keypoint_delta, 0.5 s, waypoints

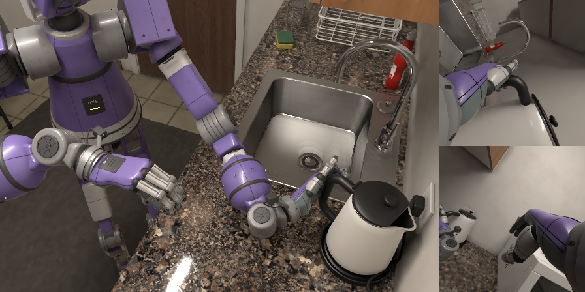R -100 582 400, 62 73 -28, 67 -68 -29, 52, tips 15 13 124, 21 80 126, 4 80 126, -12 80 122. L 304 726 530, 92 -26 -28, -30 -6 -95, 0, tips 65 -96 80, 23 -80 105, 5 -80 111, -13 -78 106. Camera 1805, -1 73 68, 100 1 0

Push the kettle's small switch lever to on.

R500499499503497498497504501t500500500i500500500m500500500r500500500 L484500516502510498502510498t499500500i500500500m500496501r500499500
